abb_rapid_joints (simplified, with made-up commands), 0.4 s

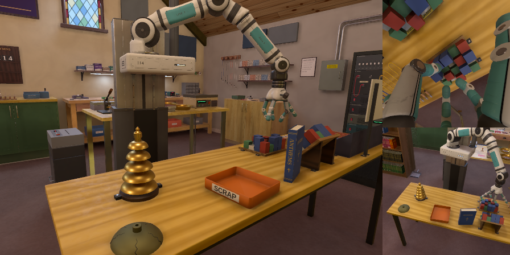R joints -63 62 76 0 43 -130, 349 565 889, 0 0 -100, -98 -21 0, 41, tips 0 -29 147, 112 -36 130, 17 23 146, -17 23 146, -112 -37 129. Torso joints 813. Camera 1189 -279 1055, -89 41 -19, 42 91 2
MoveAbsJ [-62.7,61.6,75.7,0.4,42.5,-129.5], v10, fine, tool0;
g_MoveTo 40.6;
Set_thumb [0.0,-28.5,146.6];
Set_index [112.0,-36.1,129.6];
Set_middle [16.5,22.7,146.3];
Set_ring [-16.7,22.9,146.4];
Set_little [-112.4,-36.8,129.4];
Set_torso [813.0];

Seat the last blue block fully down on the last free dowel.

MoveAbsJ [-62.8,57.8,77.0,0.4,45.2,-129.5], v100, fine, tool0;
g_MoveTo 54.9;
Set_thumb [0.0,-35.0,146.8];
Set_index [112.4,-36.1,129.3];
Set_middle [20.8,28.7,146.8];
Set_ring [-21.1,29.0,146.6];
Set_little [-112.8,-37.1,129.0];
